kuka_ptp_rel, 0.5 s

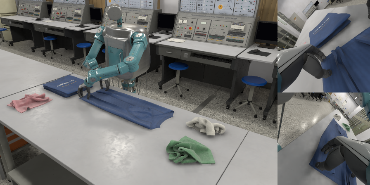R joints 42 6 -59 100 51 -76 -27, 347 101 822, 0 2 -100, -8 100 2, 44, tips 15 17 125, 21 76 125, 4 76 125. L joints 76 35 -87 76 103 -46 -48, 546 122 821, 1 -3 -100, -25 97 -3, 44, tips 15 -18 124, 21 -76 125, 4 -77 125. Torso joints 286. Base. Camera 1377 1540 1598, -64 -64 -42, -71 70 0

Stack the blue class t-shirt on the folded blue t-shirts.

R: PTP_REL {A1 -0.47, A2 0.03, A3 -0.17, A4 -1.13, A5 0.04, A6 1.06, A7 -0.93}
R: GRIP(44.1)
L: PTP_REL {A1 -0.64, A2 -0.44, A3 0.17, A4 -0.94, A5 0.10, A6 0.18, A7 -0.80}
L: GRIP(43.6)
